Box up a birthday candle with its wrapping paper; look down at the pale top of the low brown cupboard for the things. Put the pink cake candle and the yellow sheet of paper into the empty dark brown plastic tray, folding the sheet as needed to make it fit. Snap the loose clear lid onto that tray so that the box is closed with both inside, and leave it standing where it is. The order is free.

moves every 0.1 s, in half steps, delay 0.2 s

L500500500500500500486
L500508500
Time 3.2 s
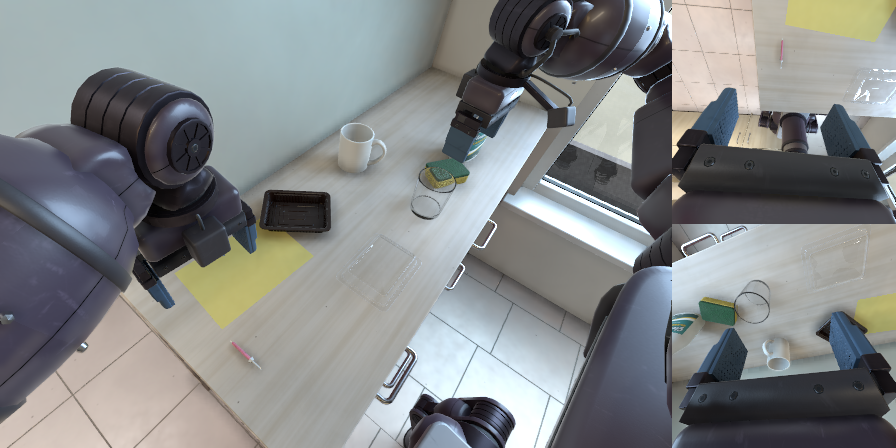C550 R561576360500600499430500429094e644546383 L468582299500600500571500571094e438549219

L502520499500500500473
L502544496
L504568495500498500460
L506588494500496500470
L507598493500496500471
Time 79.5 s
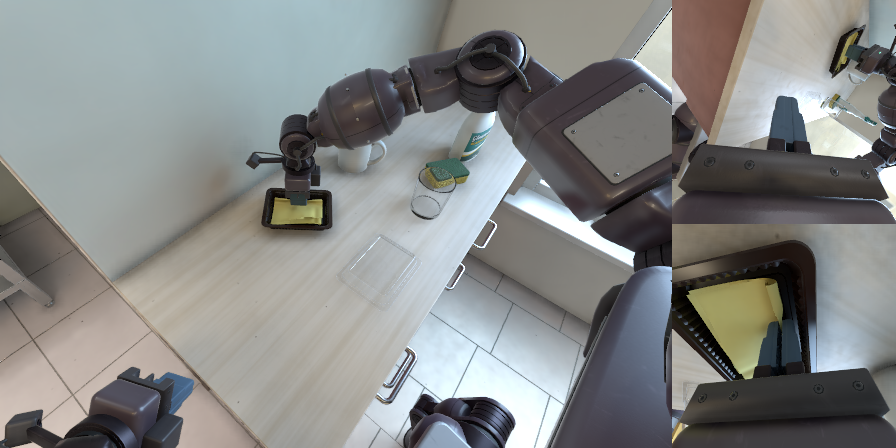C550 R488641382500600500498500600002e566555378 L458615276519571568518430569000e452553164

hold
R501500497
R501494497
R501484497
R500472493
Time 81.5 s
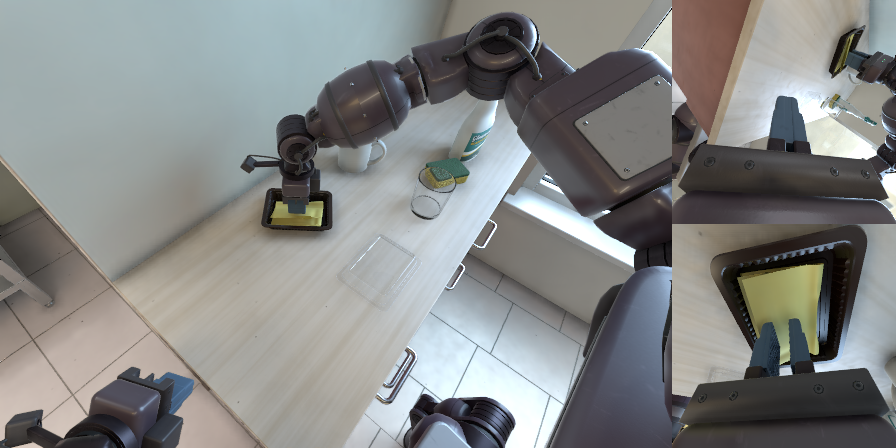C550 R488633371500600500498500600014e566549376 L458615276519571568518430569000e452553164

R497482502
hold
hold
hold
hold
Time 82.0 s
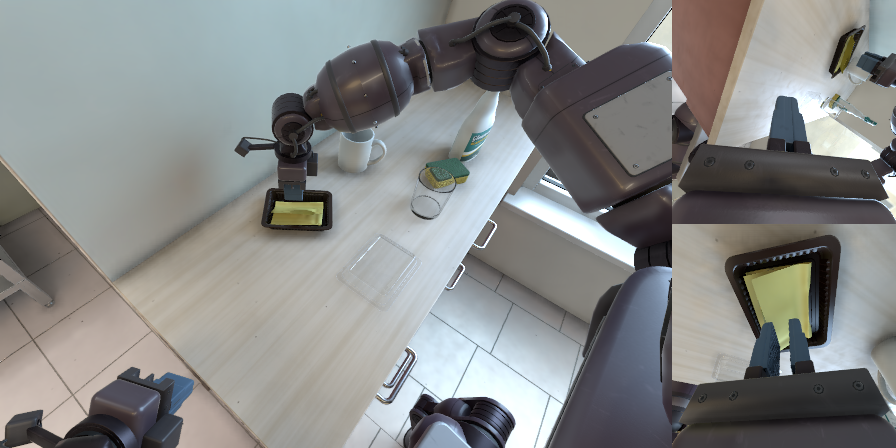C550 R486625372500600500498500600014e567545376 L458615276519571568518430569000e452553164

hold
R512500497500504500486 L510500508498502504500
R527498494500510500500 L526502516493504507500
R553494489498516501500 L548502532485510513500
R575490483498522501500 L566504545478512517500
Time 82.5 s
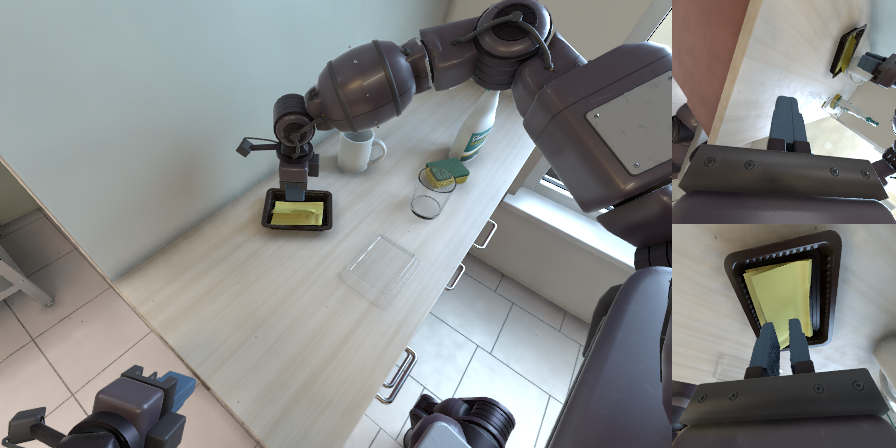C550 R488625372500600500500500600013e567544376 L460615277518572567520431569000e452553164

R593490481500528500500e572454517 L577504554476512521500e446564595
R599488479500530500500e574454513 L582502558474512522500
R601490478500532500500e577458511 L584502559472514523500
R602494477499532498500e578470512 L584504559472514523500
R602500477497532499500e579474509 L582508558472514523500
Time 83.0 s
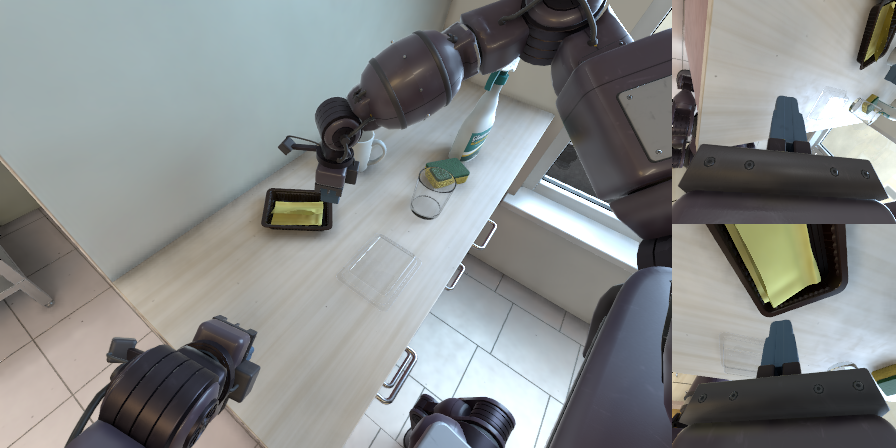C550 R508623368499600501522500598000e582535380 L477616289511586550537450578000e441567183

R602504477497530499500 L584512557472514523500
R602506477500530500500 L584516557472514523500
R602510477499530498500e587510514 L584520557472514523500
R595512479499530498500e587518514 L582522558472514523500
R587512482499526498500e586524512 L582522558472514523500
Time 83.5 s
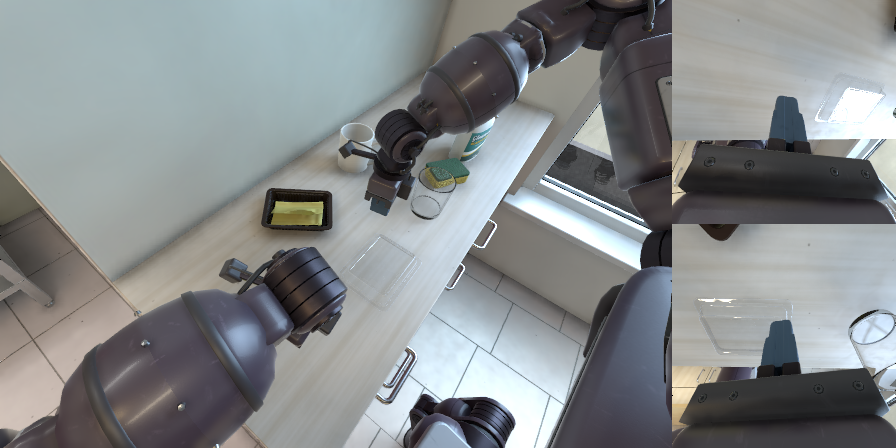C550 R535623362499600501548500588000e603529382 L498619304497596527554479581000e437578227

R565506485500520500500e568524507 L577520554474514522500
R543504488500514500500e544520504 L573518547476512518500
R518504495e521512503 L555514538483508514500
R504500499e504502499 L534510525490506509500
L517506510
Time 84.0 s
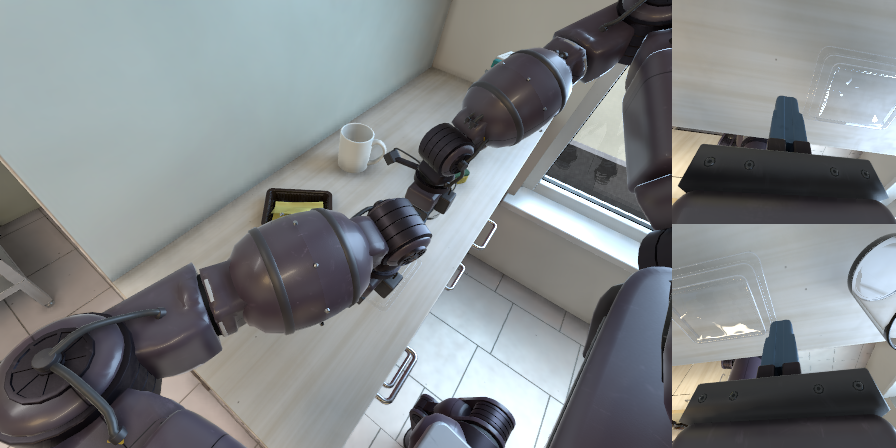C550 R552626358499600500563500578000e621534384 L518624318480598506564508576000e452579267

L505500504498502501500
hold
R500502500
hold
R500500500
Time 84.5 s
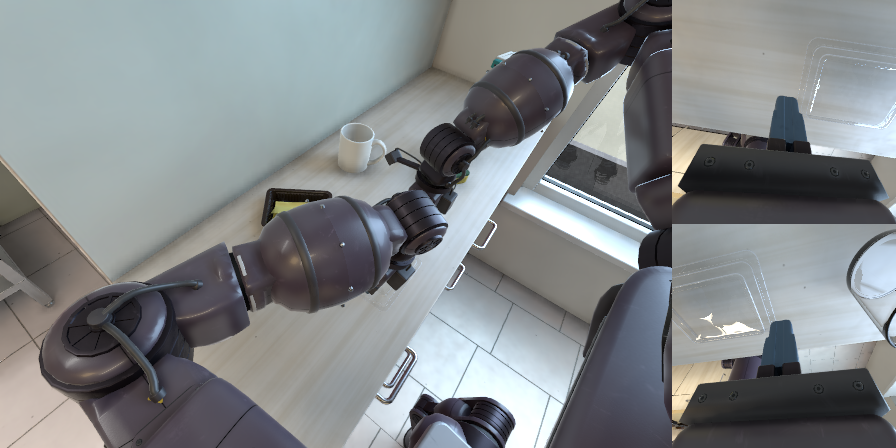C550 R552626359500600500563500578000e622534384 L521625320477597503566513574000e457579274

R498506501 L501506502
R496516501 L501518504
R492534498 L500534507
R484550498 L500552510500498500500
R483560497500498500500 L500560510
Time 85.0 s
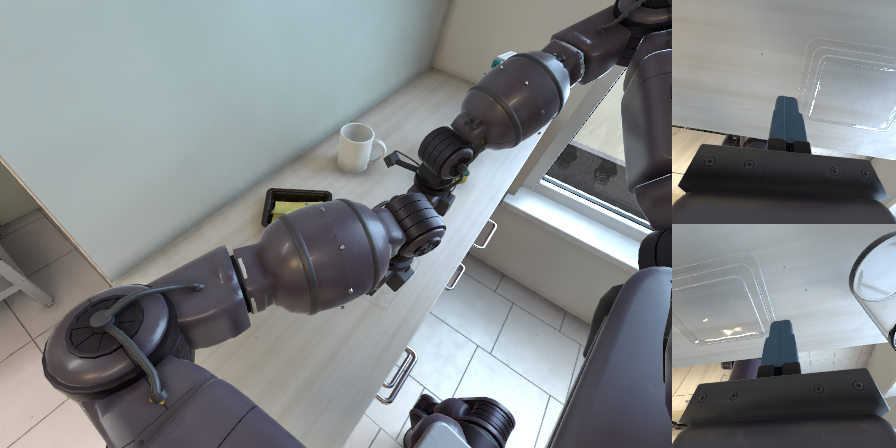C550 R551628358500600500563500578000e621535385 L521627320477597503566513574000e457579274

R488558496 L501558509e508528504
R491546494e463518506 L506544508e508518504
R493530490 L508530509
R493516490 L508516509
R494506492 L506506508
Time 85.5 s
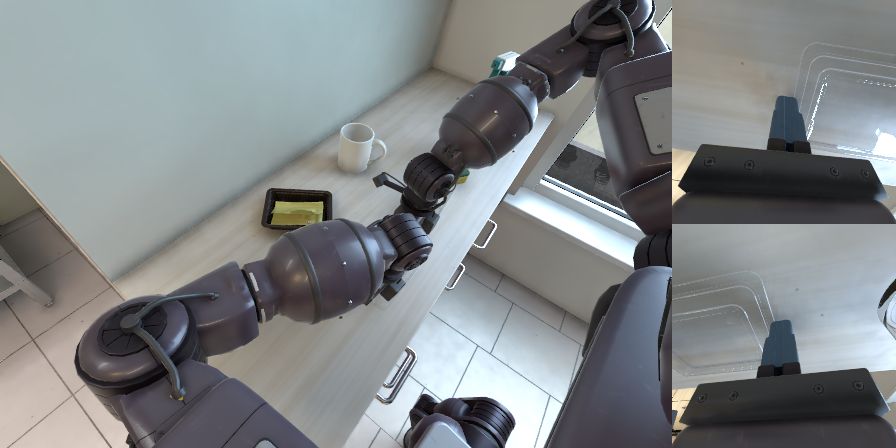C550 R548641357500600500562500578000e611541387 L522640323477597503565513575000e459587275

R495500496
L501500502
hold
hold
hold
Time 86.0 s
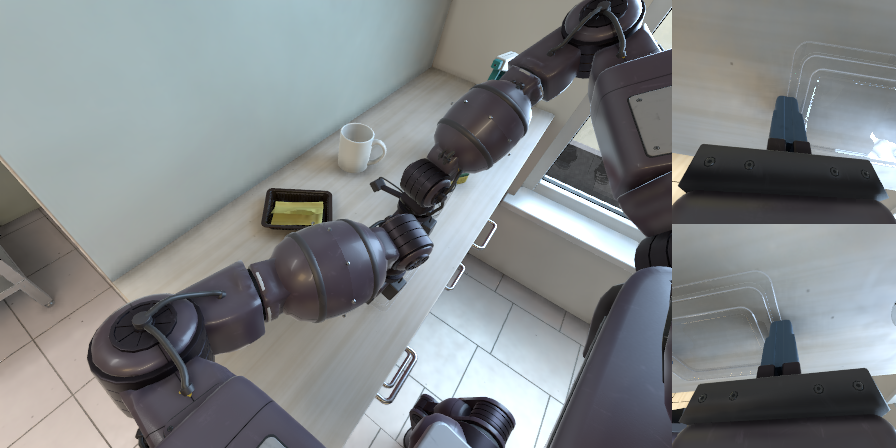C550 R547642356500600500562500578000e608542387 L523642324477597503565513575000e461588276

R499500498 L501498502
R497500495 L503498505
R496500493 L504500507
R494500492 L504502507
R494500492 L506500508
R492500491 L507500510
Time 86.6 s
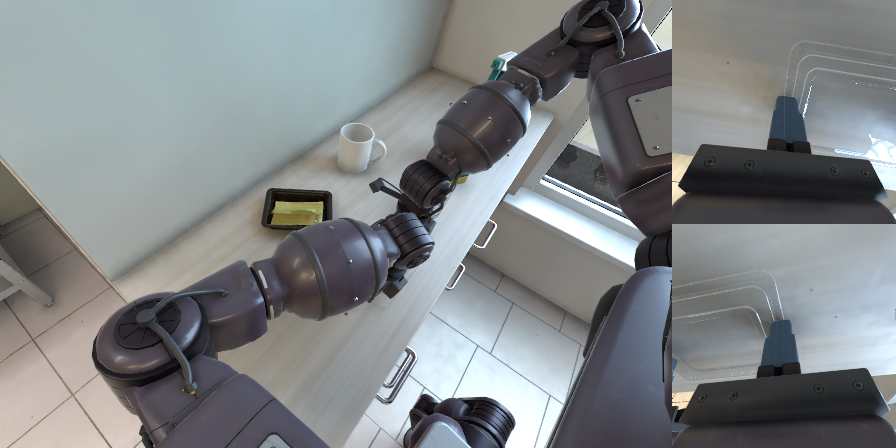C550 R546642355500600500563500578000e607542387 L523642325477597503565513575000e461588277

R493500493
L506500506
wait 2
R494498494 L506498506
R494492494 L506492506
R496484493 L507484507
R494472492 L506472506
